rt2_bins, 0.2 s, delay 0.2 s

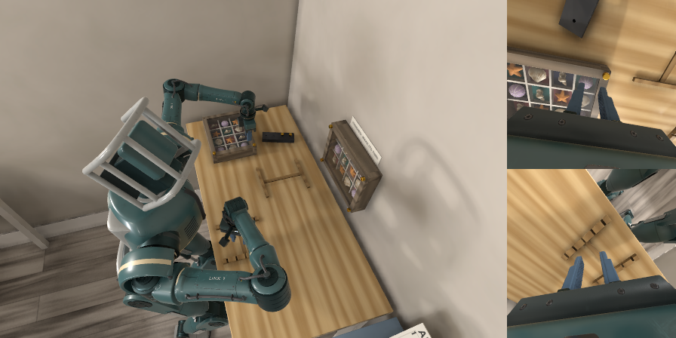R 272 -20 122, 2 -1 -100, -95 31 -2, 31. L 335 511 104, 0 -1 -100, 17 -99 1, 26. Base. Camera 284 -539 1180, 4 62 -78, 100 -7 0

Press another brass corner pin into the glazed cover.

0 128 128 128 128 128 128 184 165 143 128 128 128 84 194 128 128 128
